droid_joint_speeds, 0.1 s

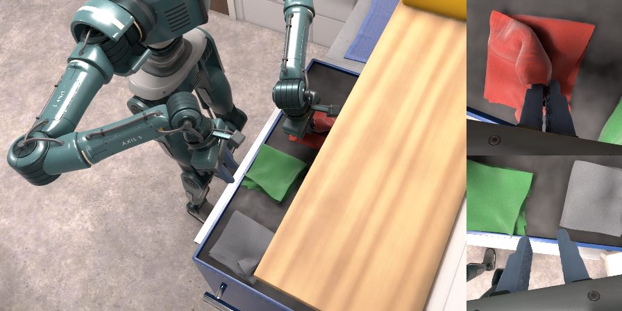R joints 98 81 -91 127 82 -80 27, 407 -320 539, 33 4 -94, 33 -94 8, 29. L joints 89 -15 -103 56 85 -93 70, 488 -76 437, 11 30 -95, 0 -95 -30, 5. Torso joints 498. Base. Camera 736 -675 1417, -34 39 -86, 86 49 -12

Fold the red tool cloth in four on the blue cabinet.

[0.00, -0.01, 0.00, 0.00, 0.00, 0.00, 0.01, 0.74, -0.09, -0.10, -0.07, -0.24, -0.11, 0.11, -0.13, 0.96, 0.000, 0.000, 0.000, 0.00]
